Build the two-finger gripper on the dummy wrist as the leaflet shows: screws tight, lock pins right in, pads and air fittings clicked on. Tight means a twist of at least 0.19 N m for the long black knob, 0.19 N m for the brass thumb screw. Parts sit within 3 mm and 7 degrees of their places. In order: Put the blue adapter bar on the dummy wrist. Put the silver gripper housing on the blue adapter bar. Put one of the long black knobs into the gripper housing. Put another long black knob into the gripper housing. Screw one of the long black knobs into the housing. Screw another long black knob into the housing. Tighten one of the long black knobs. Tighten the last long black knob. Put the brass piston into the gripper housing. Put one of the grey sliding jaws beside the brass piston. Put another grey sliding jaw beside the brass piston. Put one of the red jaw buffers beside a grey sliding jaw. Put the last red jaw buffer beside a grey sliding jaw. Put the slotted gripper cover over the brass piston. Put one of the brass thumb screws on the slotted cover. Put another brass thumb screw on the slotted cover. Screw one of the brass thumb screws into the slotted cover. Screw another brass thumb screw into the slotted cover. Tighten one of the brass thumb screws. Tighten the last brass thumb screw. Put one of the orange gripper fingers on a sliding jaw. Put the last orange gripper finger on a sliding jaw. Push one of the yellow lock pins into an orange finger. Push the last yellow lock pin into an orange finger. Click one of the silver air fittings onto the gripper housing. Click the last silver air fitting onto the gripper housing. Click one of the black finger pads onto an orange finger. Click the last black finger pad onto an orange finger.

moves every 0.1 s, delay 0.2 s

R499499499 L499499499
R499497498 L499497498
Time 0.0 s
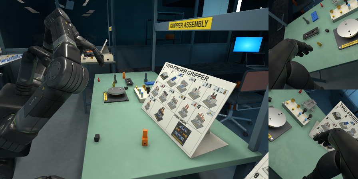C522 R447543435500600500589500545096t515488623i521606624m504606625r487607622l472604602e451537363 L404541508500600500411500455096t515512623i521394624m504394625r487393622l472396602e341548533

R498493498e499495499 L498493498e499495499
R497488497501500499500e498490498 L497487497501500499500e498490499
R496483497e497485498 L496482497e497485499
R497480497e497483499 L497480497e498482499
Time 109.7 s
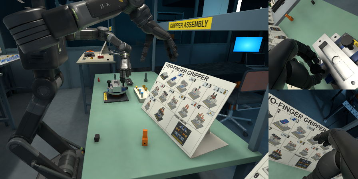C522 R524530401500600500598500521096t515488623i521606624m504606625r487607622l472604602e437505355 L482582499500600500496500600020t515472625i524437625m506437625r490459566l479461559e436510579

Lt503470488i498511496m500512494l501500497
L499498500499504500500t503471488i498512496r500500497l501499497
L499498499499520500500t503470488i498514496m499514494r500500497l501499498
L498498499500538500500m499515494l500500498
L498498499500549500500r500500497l500500498e519517465
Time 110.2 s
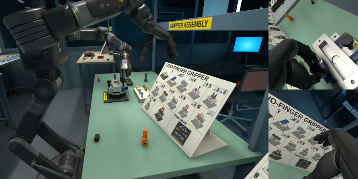C522 R524530401500600500598500521096t515488623i521606624m504606625r487607622l472604602e437505355 L482582499500600500498500600017t516469624i524437624m507437624r490459563l479461556e436510579

L498498499500551500500t503470487l500500498
L498498500499552500500e520506454
L498498500500553500500t502469487r500499497l500499498
L498498500500553500500e516500448
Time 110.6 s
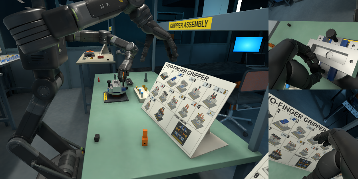C522 R524530400500600500598500521096t515488623i521606624m504606625r487607622l472604602e437505355 L482582499500600500552500586017t516470624i523438624m506438624r490459560l479460554e442516568

L498498500500549500500
L497498500500533501500
L497498500500515501500r499499499l500499499
hold
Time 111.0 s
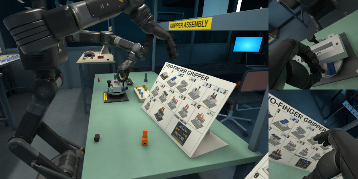C522 R524530400500600500598500521096t515488623i521606624m504606625r487607622l472604602e437505355 L483582499500600499594500533017t516470624i523438625m506438624r490458557l479459552e449517550

L497498500500501500500
hold
Lt500484495i499507498m500507497
L497498500500501500500t500499500i500500501m500501500
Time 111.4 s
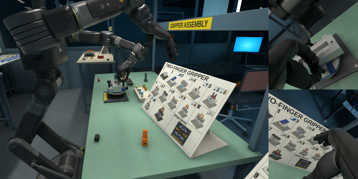C522 R524530401500600500598500521096t515488623i521606624m504606625r487607622l472604602e437505355 L482582499500600500598500521017t516470624i523438625m506438624r490458556l478458551e449517547

Lt500501500i500499500m500499500
Lt500501500i500498500m500498500
L499499500500490500500t500500499i500497499m500497499
L499499500500471500500t500501499i500497500m500497500e495499522
L499499501500455500500t499506499i500493500m500493500r500500503l500501503
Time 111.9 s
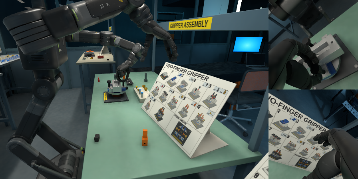C522 R524530400500600500598500521096t515488623i521606624m504606625r487607622l472604602e437505355 L482582499500600500598500520022t516473624i523437625m506437625r490458556l478458551e449517547

L499499502500449500500t499506500m500494501r500501504e486498547
L498500502499448500500i500496501m500495501r501503504l501502506
L499499501499448499500t500501501r500501505e481494547
L499498501499447499500i500499500r500501505l500500503
